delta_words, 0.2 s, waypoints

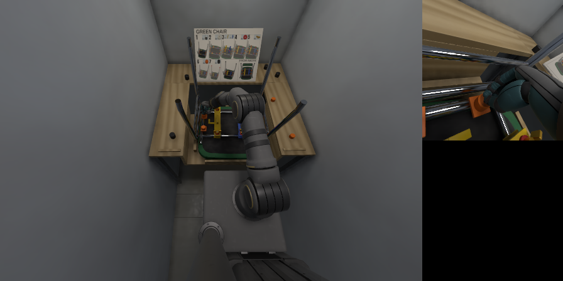R -46 727 592, -16 98 -11, -63 -2 77, 0, tips 13 38 102, 19 44 104, 5 43 102. Base. Head 0 62. Camera 834, 0 88 47, 100 0 0

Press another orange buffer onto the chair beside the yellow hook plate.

R right 3 down 17 near 3 tipnear 1t501504498i500497499m500499501 B500500500
